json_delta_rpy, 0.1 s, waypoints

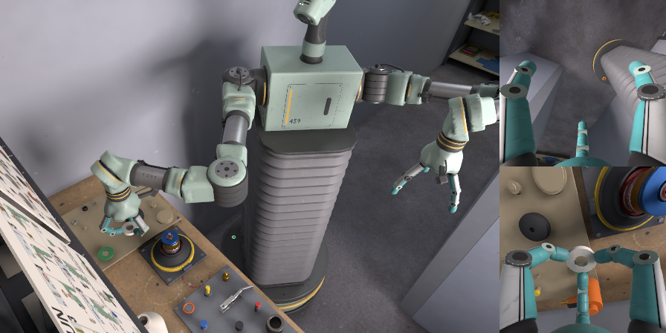R 335 -549 80, 0 0 -100, 99 -12 0, 39, tips 0 -30 133, 23 13 132, -22 13 132. L 404 240 261, 0 0 -100, 0 -100 0, 142, tips 0 82 147, 71 -41 147, -71 -41 147. Base. Camera 974 -329 929, -71 13 -69, 12 99 5

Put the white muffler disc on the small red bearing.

{"right": {"position": {"x": 35.2, "y": 83.2, "z": 41.5}, "rotation": {"roll": 0.4, "pitch": 0.1, "yaw": 0.0}, "grip": 0.17, "thumb": {"thumb_x": 0.0, "thumb_y": 2.7, "thumb_z": -1.0}, "index": {"index_x": -4.0, "index_y": -2.6, "index_z": -1.9}, "middle": {"middle_x": 3.1, "middle_y": -2.2, "middle_z": -1.4}}, "left": {"position": {"x": 0.1, "y": -0.1, "z": 0.8}, "rotation": {"roll": -0.1, "pitch": -0.1, "yaw": 0.0}}, "base": {"forward": -0.1, "left": -0.8, "turn_left": 0.0}}
